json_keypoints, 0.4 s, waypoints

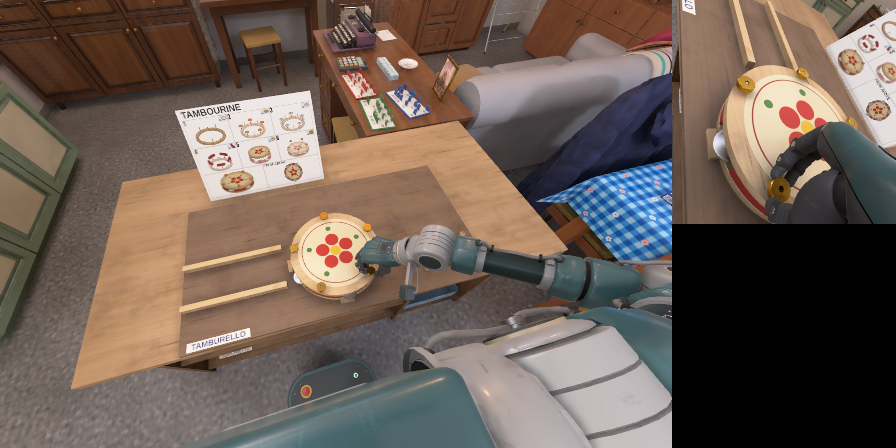R 342 -183 81, -1 0 -100, 66 75 -1, 17, tips 16 31 124, 24 63 125, 6 64 125, -11 43 56, -22 42 51. Base. Camera 119 -23 722, 52 -14 -84, -27 -96 0
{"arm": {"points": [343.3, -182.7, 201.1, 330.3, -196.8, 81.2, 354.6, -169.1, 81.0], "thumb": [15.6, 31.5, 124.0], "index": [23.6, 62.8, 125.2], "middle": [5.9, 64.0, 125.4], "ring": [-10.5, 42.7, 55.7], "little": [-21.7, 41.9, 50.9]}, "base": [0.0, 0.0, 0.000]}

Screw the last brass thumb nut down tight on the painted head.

{"arm": {"points": [342.7, -182.2, 201.5, 331.4, -183.8, 81.5, 353.4, -181.5, 81.4], "thumb": [16.5, 43.7, 119.9], "index": [22.4, 57.0, 123.1], "middle": [5.4, 53.3, 121.5], "ring": [-10.6, 42.6, 55.8], "little": [-21.4, 41.6, 51.1]}}
